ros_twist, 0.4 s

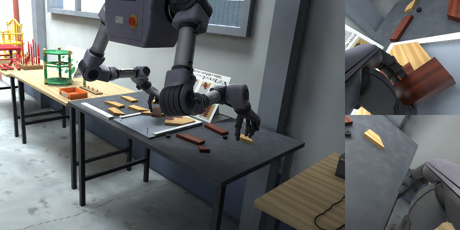R 292 -331 145, 0 0 -100, 100 0 0, 56, tips 15 11 124, 24 82 125, 5 82 125, -11 40 66, -27 38 59. L 358 294 76, 5 -4 -100, -70 71 -6, 44, tips 15 -17 124, 23 -76 126, 5 -76 125, -12 -42 56, -28 -40 51. Base. Camera -800 -1013 613, 67 68 -30, 73 -68 7

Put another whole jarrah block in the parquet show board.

right_twist: {linear: {x: 0.000, y: 0.000, z: 0.000}, angular: {x: 0.00, y: 0.00, z: 0.00}}
right_gripper: {position: 0.056}
right_thumb: {thumb_x: 0.000, thumb_y: 0.000, thumb_z: 0.000}
right_index: {index_x: 0.000, index_y: 0.000, index_z: 0.000}
right_middle: {middle_x: 0.000, middle_y: 0.000, middle_z: 0.000}
right_ring: {ring_x: 0.000, ring_y: 0.000, ring_z: 0.000}
right_little: {little_x: 0.000, little_y: 0.000, little_z: 0.000}
left_twist: {linear: {x: 0.001, y: 0.000, z: -0.094}, angular: {x: -0.01, y: -0.02, z: 0.00}}
left_gripper: {position: 0.030}
left_thumb: {thumb_x: 0.002, thumb_y: 0.012, thumb_z: 0.003}
left_index: {index_x: 0.000, index_y: -0.006, index_z: 0.001}
left_middle: {middle_x: 0.000, middle_y: -0.006, middle_z: 0.001}
left_ring: {ring_x: 0.000, ring_y: -0.002, ring_z: 0.000}
left_little: {little_x: -0.001, little_y: -0.003, little_z: -0.002}
cmd_vel: {linear: {x: 0.000, y: 0.000}, angular: {z: 0.000}}
